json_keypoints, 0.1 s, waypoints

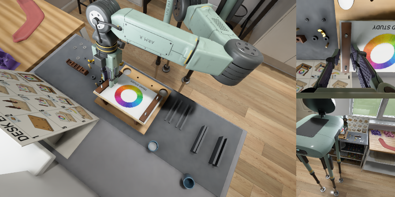R 649 -100 891, 26 1 -97, -3 100 0, 32. Base. Camera 804 170 1375, -34 -18 -92, -57 82 5
{"arm": {"points": [618.0, -100.9, 1007.1, 649.8, -126.0, 891.2, 648.1, -73.9, 891.2]}, "base": [0.0, 0.0, 0.000]}

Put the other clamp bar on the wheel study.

{"arm": {"points": [615.6, -100.5, 1015.1, 647.1, -109.6, 899.2, 646.5, -89.5, 899.2]}, "base": [0.5, 0.1, 0.000]}
